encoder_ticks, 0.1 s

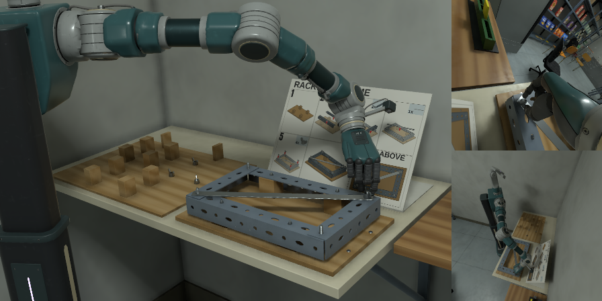R joints 77 95 -123 62 -98 78 -42, 107 -749 80, -6 -3 -100, -96 -26 7, 3, tips 3 35 122, 19 60 125, 6 44 66, -10 42 59, -22 41 53. Torso joints 805. Base. Camera -1122 -646 633, 92 17 -34, 15 -99 -7
2927,3133,644,2750,933,2931,1566,3,3,35,122,19,60,125,6,44,66,-10,42,59,-22,41,53,805,0,0,2048

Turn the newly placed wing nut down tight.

2927,3135,645,2754,938,2938,1568,0,15,42,122,17,52,123,6,45,64,-10,43,56,-22,42,51,804,0,0,2048
